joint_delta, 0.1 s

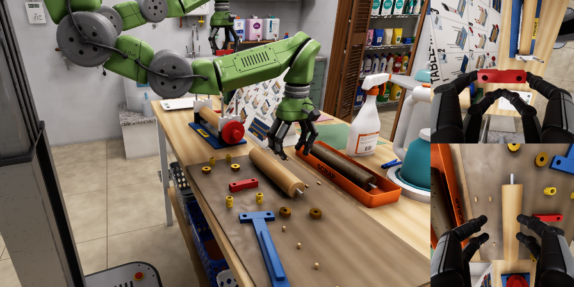R joints 11 12 39 51 46 -128 -143, 565 -295 108, 1 0 -100, -100 4 -1, 51, tips 18 -33 147, 18 33 146, -18 34 146, -18 -33 147. L joints 10 31 62 21 118 150 111, 618 289 307, 1 0 -100, -100 -4 -1, 74, tips 18 44 146, 18 -46 147, -18 -5 147, -18 5 147. Torso joints 841. Base. Camera 111 -874 443, 34 85 -40, 92 -38 -1

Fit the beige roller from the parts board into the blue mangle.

R498532474477487519490500t500500500m500499500r500500500 L497535449503514482517485t500480497i500530495m500528483r500472484 B468502500
